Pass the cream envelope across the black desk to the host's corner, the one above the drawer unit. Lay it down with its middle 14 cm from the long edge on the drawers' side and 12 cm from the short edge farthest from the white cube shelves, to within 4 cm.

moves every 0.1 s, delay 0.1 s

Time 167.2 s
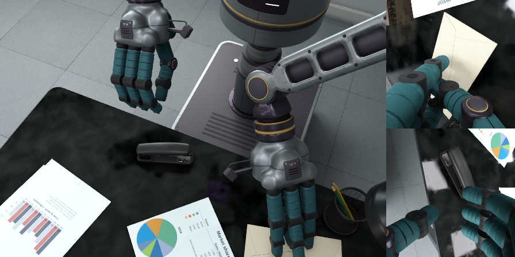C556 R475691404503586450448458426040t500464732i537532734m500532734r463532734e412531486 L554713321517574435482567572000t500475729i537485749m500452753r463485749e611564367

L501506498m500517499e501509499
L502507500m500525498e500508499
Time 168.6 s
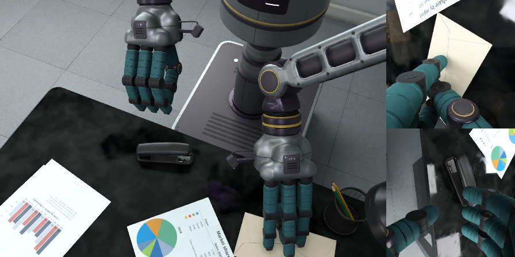C556 R480696405503580440458446427040t500464732i537532734m500533734r463533734e407546489 L551716327504574433496568574000t500466728i537482750m500445753r463482749e615566367

R521513509489493505500e490557514 L494501523501517500500i500508498r500506499
R524513510488492505500 L493502525501518500500t500479486i500509497r500506498
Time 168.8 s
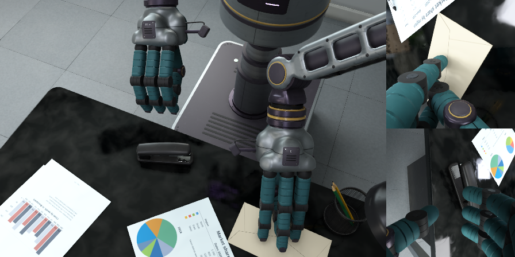C556 R484698406503575434465439429040t500464732i537532734m500533734r463533734e404556491 L550716331495573432505568573000t500465728i537483749m500444753r463484749e617565367

R525514511488492506500 L493502526502518500500
R526514510488492506500 L493502527502518500500m500536498
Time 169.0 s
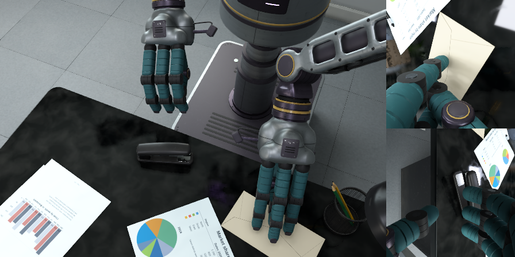C556 R489701408505569428471432432040t500464732i537532734m500533734r463533734e403568495 L548716336486573433515568572000t500463727i537485749m500443752r463485749e619564367

R527514510488492505500 L493502528502518500500m500541497e512498502
R528515509488492505500 L492502529502518500500m500536498e513499502
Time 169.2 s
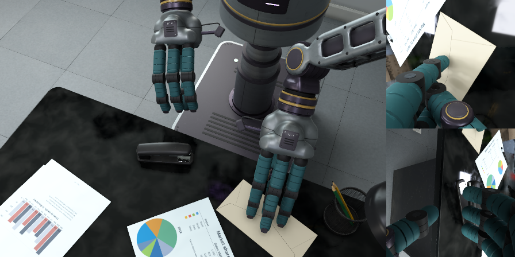C556 R495704409506563423479425437040t500464732i537532734m500533734r463533734e403580497 L546716342478573436525568569000t500463727i537485748m500441752r463486748e621562367

R529516508489492506500 L491502530502518500500m500543497
R528516506489492505500 L491502531502518500500i500507499
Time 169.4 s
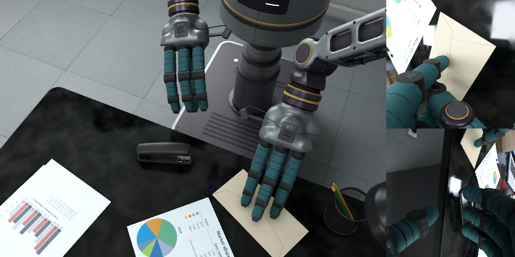C556 R503708411509555417488418445040t500464732i537532734m500533734r463533734e405597500 L543716350468573440536568564000t500463727i537485748m500441752r463486748e625561368

R527516503490492505500 L490502532501518500500
R524515500491492505500e512535501 L490502532501517500500
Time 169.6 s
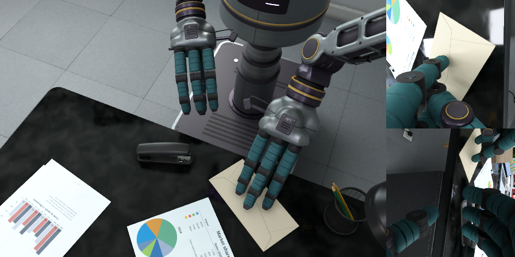C556 R507711412511549414493414450040t500464732i537532734m500533734r463533734e406602500 L541716354462573444542568560000t500463727i537485749m500441752r463486748e625561368

R522514497492493504500e512530498 L490502530502516499500r500503500
R519514496493494503500 L491502528502514499500
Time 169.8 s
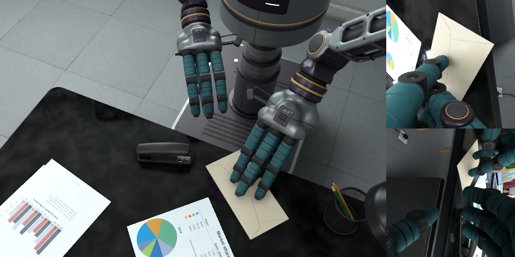C556 R512714411514544411499410456040t500464732i537532734m500533734r463533734e409611501 L539716361455573448549568555000t500463727i537484749m500441752r463486748e627561368

R517513493494495503500 L492502527502512499500i500508498
R514512492495496503500 L493502524502510500500
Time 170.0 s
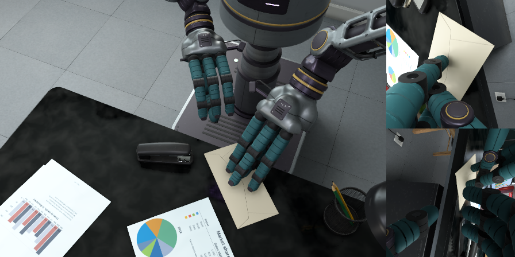C556 R517717409518538409504407462040t500464732i537532734m500533734r463533734e413619499 L536716368450574454555568549000t500463727i537484749m500441752r463485749e627560368

R511510491496496503500 L494502520501509499500
R507506494498497502500 L496502514501506499500i500508498
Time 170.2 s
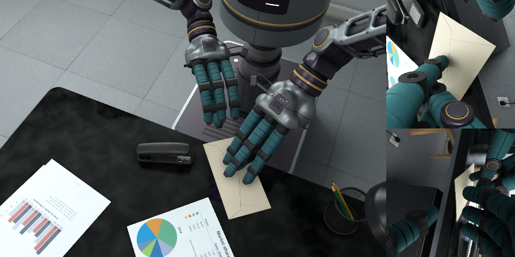C556 R520719408519535408506406465040t500464732i537532734m500533734r463533734e414622498 L535716371447573457557568546000t500463727i537485749m500441752r463485749e627560368

Lr500505498
hold
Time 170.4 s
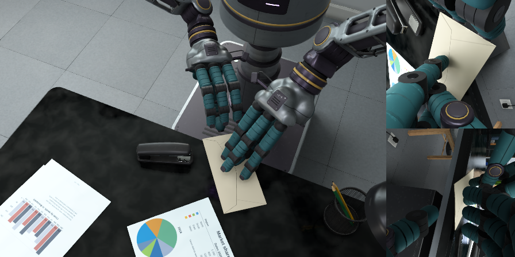C556 R521721406520534408508406467040t500464732i537532734m500533734r463533734e416624497 L534716373446573459558568544000t500463727i537485749m500441752r463485749e626561368

L501502502i500508497
hold
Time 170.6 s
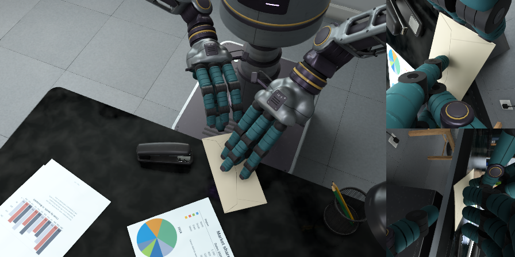C556 R521720406520534408508406467040t500464732i537532734m500533734r463533734e416623497 L534716374446573459559568544000t500463727i537485749m500441752r463486748e627561368

hold
hold
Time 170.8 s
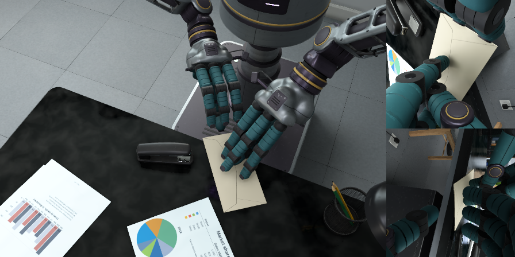C556 R521720406520534408508406466040t500464732i537532734m500533734r463533734e416623496 L534716374446573459558568544000t500463727i537486748m500441752r463486748e627561368

R501498501
Li500507499
hold
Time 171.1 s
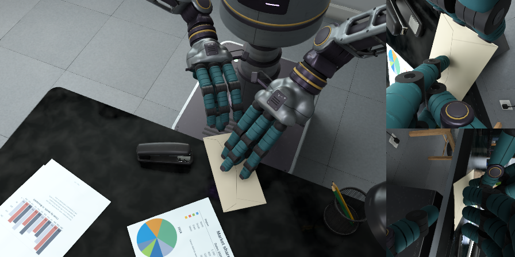C556 R521720407520534408508406466040t500464732i537532734m500533734r463533734e416623496 L534716374446573459559568544000t500463727i537486748m500441752r463486748e627560368

hold
Lr500504500
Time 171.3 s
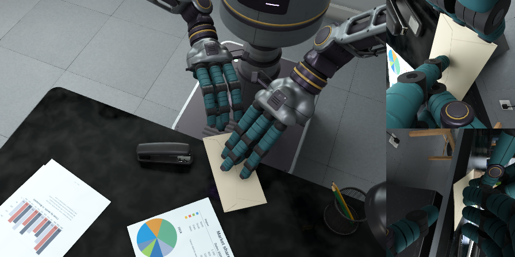C556 R521720407520535408508406466040t500464732i537532734m500533734r463533734e416623496 L534716374446573459559568544000t500463727i537486749m500441752r463486748e627560368

R500499498 L501500501
R502499492 L500495501
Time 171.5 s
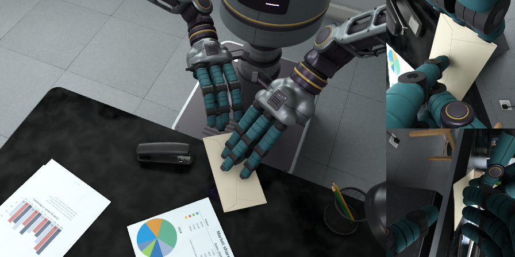C556 R521720406520535408508406466040t500464732i537532734m500533734r463533734e416623496 L534716374446573459558568544000t500463727i537486749m500441752r463485749e627560368

R504498486 L502489501r500503499
R505498483 L506483503i500503499r500501499
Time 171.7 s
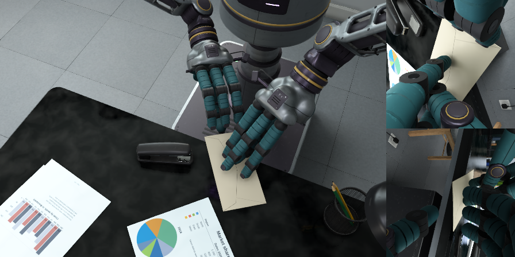C556 R521720404520534408508406466040t500464732i537532734m500533734r463533734e416623495 L534715374446574459559567545000t500463727i537491748m500442752r463488749e627559369

R505498482t500504500i500497500m500497500r500497500 L513479506i500496501r500497500e513481504
R505499483t500505500i500496500m500496500r500496500 L522481510i500494501r500496501
